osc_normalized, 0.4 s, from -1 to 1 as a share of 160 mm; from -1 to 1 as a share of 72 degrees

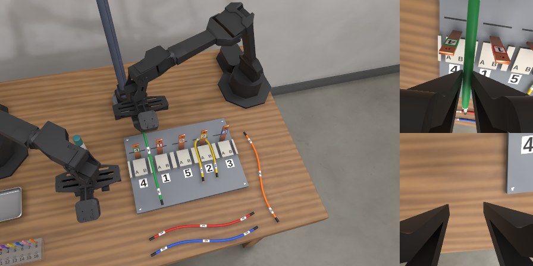R 371 -159 172, 1 0 -100, 14 99 0, 30. L 229 10 179, 21 -8 -97, 3 100 -7, 7. Camera 706 -56 999, -43 24 -87, 36 93 8

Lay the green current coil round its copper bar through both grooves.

[0.000, 0.000, 0.000, 0.000, 0.000, 0.000, 0.10, -0.125, -0.040, -0.235, -0.106, 0.003, 0.050, 1.00]
